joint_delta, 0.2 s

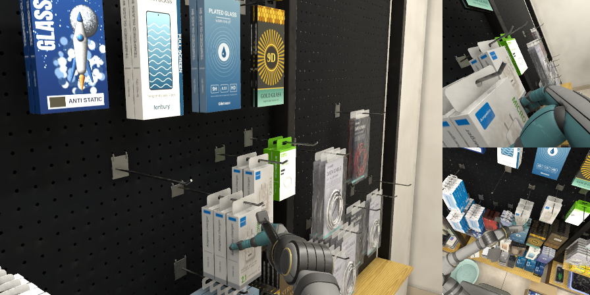R joints 105 -67 57 108 69 35 64, 546 -74 1190, 95 -1 -31, 0 -100 4, 71, tips 12 -5 105, 18 79 106, 3 79 105. Torso joints 462. Camera 100 545 1510, 63 -76 -18, -77 -64 -2

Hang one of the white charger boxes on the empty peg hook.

R497490486502483518514485t501536501i500476499m500486499
